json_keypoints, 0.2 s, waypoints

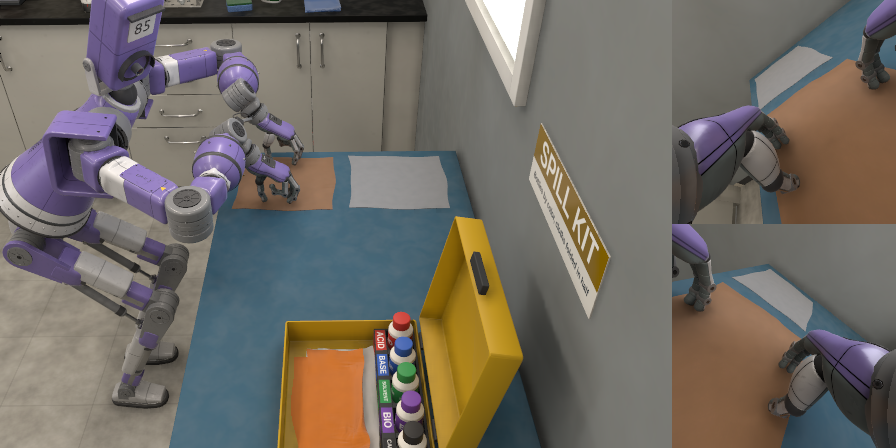R 502 -85 817, 1 0 -100, 100 -1 1, 49, tips 15 15 124, 24 79 125, 6 79 125, -10 40 66. L 508 98 817, 1 0 -100, -100 1 -1, 50, tips 15 -15 124, 24 -79 126, 6 -79 125, -10 -40 66. Base. Camera 637 -1493 1838, 1 78 -62, 100 -2 0
{"right": {"points": [501.1, -85.0, 937.2, 467.1, -84.3, 817.0, 536.5, -84.9, 817.4], "thumb": [14.8, 14.6, 124.4], "index": [23.8, 78.7, 125.2], "middle": [6.4, 79.3, 125.0], "ring": [-10.2, 40.3, 66.3]}, "left": {"points": [506.6, 97.9, 936.7, 473.1, 97.9, 816.4, 542.6, 97.3, 817.1], "thumb": [14.9, -14.8, 124.4], "index": [23.5, -79.2, 125.7], "middle": [6.2, -79.4, 125.3], "ring": [-9.8, -40.5, 65.8]}, "base": [0.0, 0.0, 0.000]}

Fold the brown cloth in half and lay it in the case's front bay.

{"right": {"points": [501.1, -85.0, 935.3, 466.9, -84.3, 815.1, 536.7, -84.9, 815.5], "thumb": [14.9, 14.3, 124.4], "index": [23.8, 78.9, 125.2], "middle": [6.4, 79.5, 125.1], "ring": [-10.2, 40.2, 66.5]}, "left": {"points": [506.6, 97.8, 934.1, 472.9, 97.9, 813.7, 542.8, 97.3, 814.5], "thumb": [15.0, -14.4, 124.4], "index": [23.5, -78.9, 125.7], "middle": [6.2, -79.8, 125.2], "ring": [-9.8, -40.3, 65.5]}, "base": [-0.1, 0.1, 0.000]}
